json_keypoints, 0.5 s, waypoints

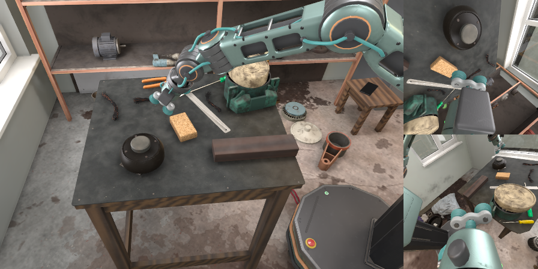R 453 -140 1125, 4 86 -50, 100 -5 -2, 40. L 760 391 990, 51 6 -86, 85 7 52, 40. Camera 356 885 1530, 33 -61 -72, -87 -50 2
{"right": {"points": [448.0, -243.7, 1185.5, 422.7, -138.4, 1125.6, 482.6, -141.7, 1124.7]}, "left": {"points": [698.0, 383.7, 1092.9, 785.4, 393.0, 1005.8, 734.3, 388.8, 974.7]}}

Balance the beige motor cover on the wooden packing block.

{"right": {"points": [448.6, -243.4, 1185.4, 423.3, -138.2, 1125.5, 483.2, -141.4, 1124.6]}, "left": {"points": [635.6, 212.1, 1101.0, 732.7, 197.9, 1025.8, 687.6, 211.8, 988.8]}}
